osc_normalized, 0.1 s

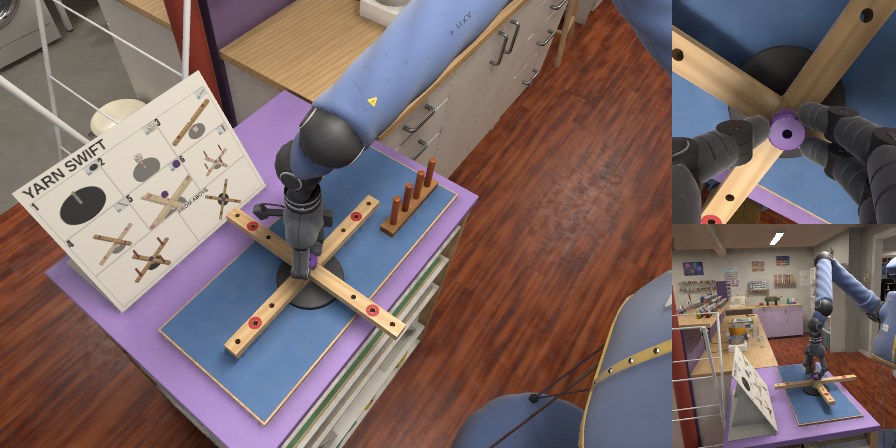R 722 126 97, 0 1 -100, 42 -91 0, 23, tips 0 -23 176, 15 20 178, -15 25 178. Camera 408 523 908, 31 -50 -81, -85 -53 0

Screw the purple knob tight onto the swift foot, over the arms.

[0.004, -0.003, 0.000, 0.002, 0.001, -0.314, 0.90, 0.000, 0.009, -0.003, 0.000, -0.009, -0.005, 0.000, -0.009, -0.003]
